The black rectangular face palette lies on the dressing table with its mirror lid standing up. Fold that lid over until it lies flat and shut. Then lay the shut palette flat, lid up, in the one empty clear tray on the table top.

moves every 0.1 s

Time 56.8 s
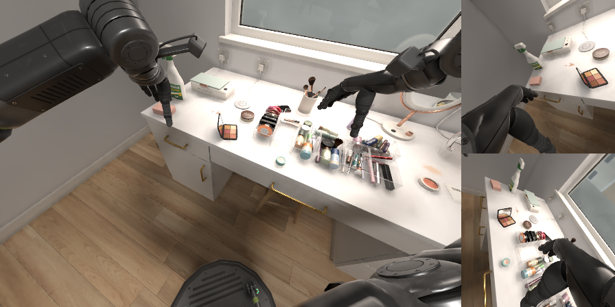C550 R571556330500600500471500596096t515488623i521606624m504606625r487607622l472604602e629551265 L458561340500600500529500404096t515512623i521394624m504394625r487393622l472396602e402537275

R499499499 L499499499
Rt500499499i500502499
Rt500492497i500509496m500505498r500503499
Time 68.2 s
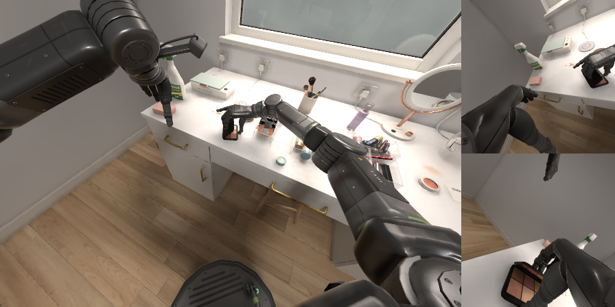C550 R500613385452587509413451503054t515479618i521546622m505549619r489547617l472613596e574573312 L459561340500600500529500404096t515512623i521394624m504394625r487393622l472396602e402537274

Ri499492496
Ri499495497
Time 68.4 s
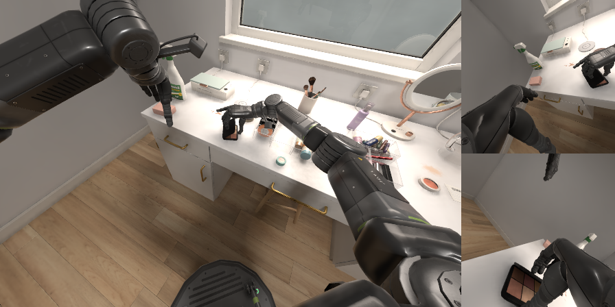C550 R500613385452587509413451503051t515479618i520542620m505548619r488547616l472613596e574573312 L459561340500600500529500404096t515512623i521394624m504394625r487393622l472396602e402537274

Ri499503500
Ri499507501
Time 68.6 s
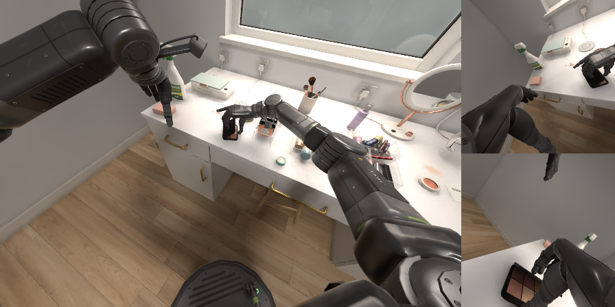C550 R500613385452587509413451503051t515479618i520542619m505548619r488548616l472613596e574573312 L459561340500600500529500404096t515512623i521394624m504394625r487393622l472396602e402537274

Ri500509503
Ri501504502
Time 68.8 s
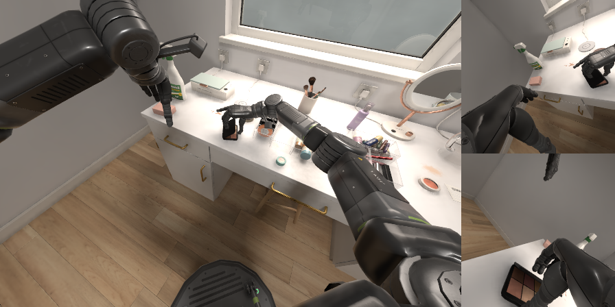C550 R500613385452587509413451503054t515479618i519548621m505548619r488548616l472613596e574573312 L459561340500600500529500404096t515512623i521394624m504394625r487393622l472396602e402537274

hold
hold
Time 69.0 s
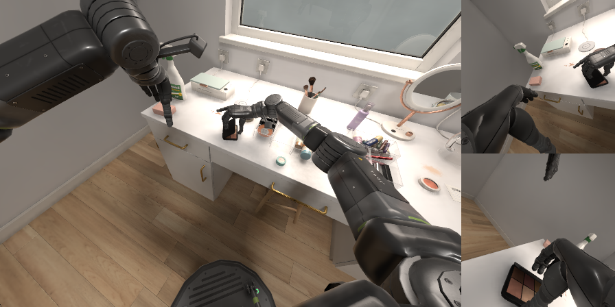C550 R501613385452587509413451503054t515479618i520548621m505548619r488548616l472613596e574573312 L459561340500600500529500404096t515512623i521394624m504394625r487393622l472396602e402537274

R501500499500500497500i500499500
R504500499500500492500
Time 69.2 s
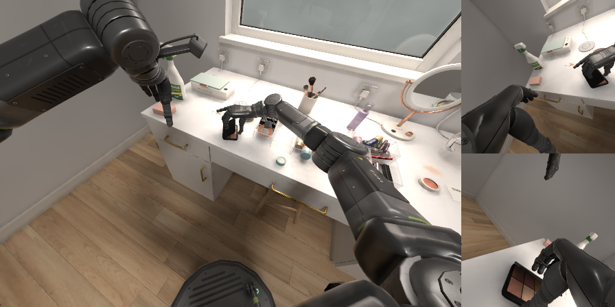C550 R501614385454589508411454503054t515479618i520548621m505548619r488548616l472613596e573573313 L459561340500600500529500404096t515512623i521394624m504394625r487393622l472396602e402537274

R506501499500500488500
R507501498500500487500
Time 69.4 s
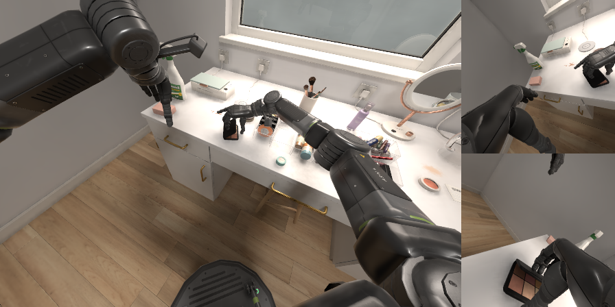C550 R503614385462592508408462503054t515479618i520548621m505548619r488548616l472613596e574571313 L459561340500600500529500404096t515512623i521394624m504394625r487393622l472396602e402537274

R507503498500500486500
R507505498500500485500i500499500
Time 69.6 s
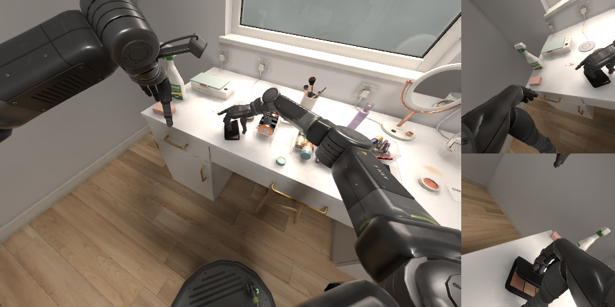C550 R505616385472596508404471503054t515479618i520548621m505548619r488548616l472613596e574568314 L459561340500600500529500404096t515512623i521394624m504394625r487393622l472396602e402537274

R505507498500500486500e493486507
R502508499500500487500e490489505
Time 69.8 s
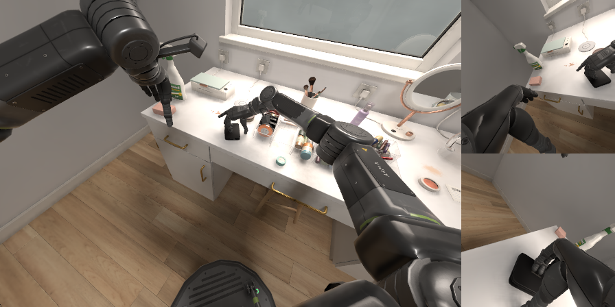C550 R506618384481598508402481503054t515479618i520547622m505548619r488548616l472613596e573566314 L459561340500600500529500404096t515512623i521394624m504394625r487393622l472396602e402537274

R501505499500500492500e491494504
R500503499500500496500
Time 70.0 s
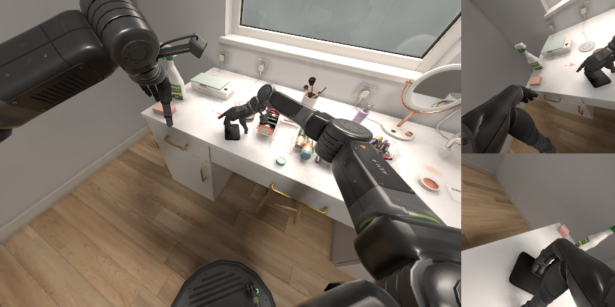C550 R506618385485599508401485503054t515479618i520547621m505548619r488548616l472613596e572564315 L459561340500600500529500404096t515512623i521394624m504394625r487393622l472396602e402537275

Ri501501500
hold
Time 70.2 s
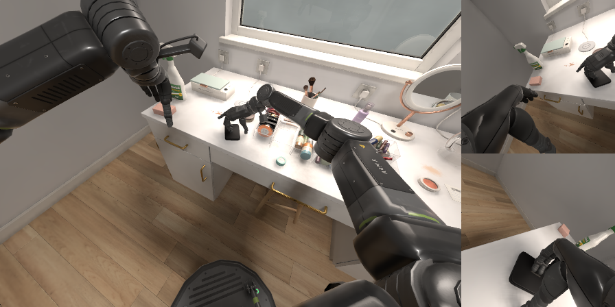C550 R506618385486599508401486504054t515479618i521547621m505548619r488548616l472613596e572564316 L458561340500600500529500404096t515512623i521394624m504394625r487393622l472396602e402537275

Ri501502500
R501500498500501500500t500517506i501539505m499527507r499529506l500481511
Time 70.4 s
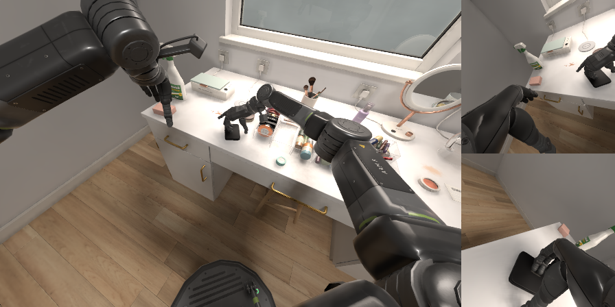C550 R506618385486599508401486504054t515479618i521548621m505549620r488548617l472613596e571564316 L458561340500600500529500404096t515512623i521394624m504394625r487393622l472396602e402537275

R501495498499503500500t500516506i499563500m499543507r499546506l500488508
R500489498499508501500t500510505i498572494m500548505r499545505l500494504
